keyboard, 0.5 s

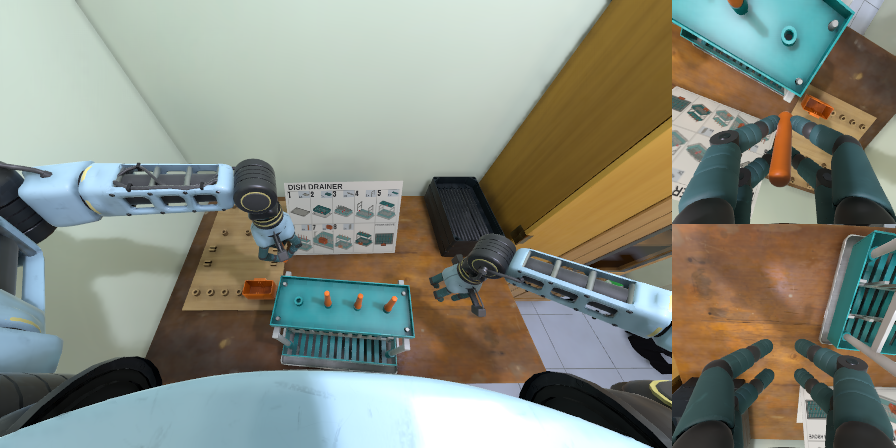R 307 622 199, 0 100 0, -100 0 -6, 22, tips 19 -19 131, 19 19 131, -19 19 131, -19 -19 131. L -133 487 258, -1 100 0, -91 -1 -42, 7, tips 19 12 129, 19 -11 130, -19 -5 130, -19 4 130. Base. Camera 831, 0 82 57, 100 0 0

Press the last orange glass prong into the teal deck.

L> d29 f6 s64 e10 x7
